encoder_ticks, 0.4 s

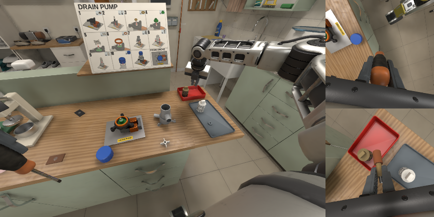R joints 98 53 -104 80 77 -76 76, 566 -384 149, 27 -23 -94, -71 -70 -3, 11. L joints 112 60 -79 132 -60 104 125, 280 200 287, -2 -1 -100, -74 67 1, 29. Torso joints 456. Base. Head -20 44. Camera 117 -28 473, 68 -25 -69, -34 -94 0
3166,2646,866,2960,2919,1180,2912,11,3320,2725,1152,3545,1370,3228,3472,29,456,0,0,2048,1820,2548

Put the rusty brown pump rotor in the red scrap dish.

3076,2577,873,2719,2896,1308,2752,0,3321,2725,1152,3545,1371,3228,3472,0,456,0,0,2048,1821,2547
